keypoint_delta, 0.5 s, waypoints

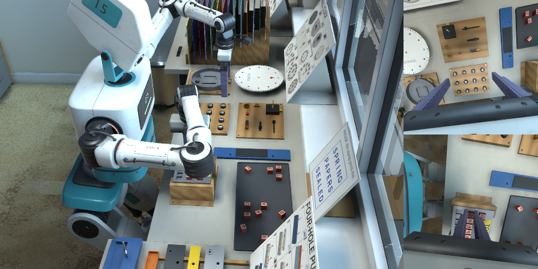R -83 1103 1266, 0 100 0, 99 0 -11, 18. L 48 1012 1578, 0 100 0, -12 0 -99, 128. Base. Camera 1958, -3 62 78, 100 5 0

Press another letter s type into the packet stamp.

R500505500518499499483499503 L501500500 B499500500
